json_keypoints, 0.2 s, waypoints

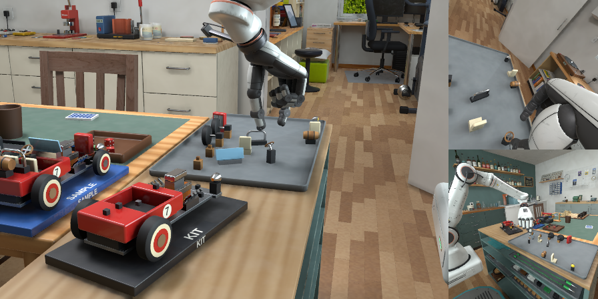R 550 -159 858, 0 0 -100, -58 -81 0, 23, tips 21 35 177, 21 99 178, 9 62 105, -14 57 94, -31 55 85. Base. Camera 304 948 1137, 30 -91 -30, -95 -31 1
{"arm": {"points": [550.8, -159.3, 977.8, 563.1, -141.8, 857.8, 537.8, -176.9, 857.9], "thumb": [20.8, 35.5, 177.1], "index": [21.2, 98.6, 178.3], "middle": [9.3, 61.6, 104.9], "ring": [-14.2, 57.0, 93.8], "little": [-30.6, 55.3, 84.9]}, "base": [0.0, 0.0, 0.000]}

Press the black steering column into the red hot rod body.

{"arm": {"points": [551.1, -159.0, 963.5, 562.3, -140.1, 843.6, 538.6, -176.3, 843.5], "thumb": [20.7, 35.2, 177.2], "index": [21.0, 98.0, 178.3], "middle": [9.2, 61.8, 105.2], "little": [-30.4, 55.3, 85.0]}, "base": [0.0, -0.2, 0.000]}
